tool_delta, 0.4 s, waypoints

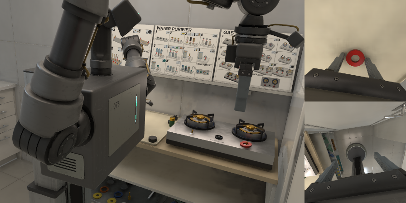R 206 152 541, 0 100 0, -34 0 -94, 110. L -67 613 1471, 0 100 0, -14 0 -99, 63. Base. Camera 631, 2 30 95, 100 -5 0

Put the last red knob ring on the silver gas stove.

R500501500 L500500500500500500480 B500500500
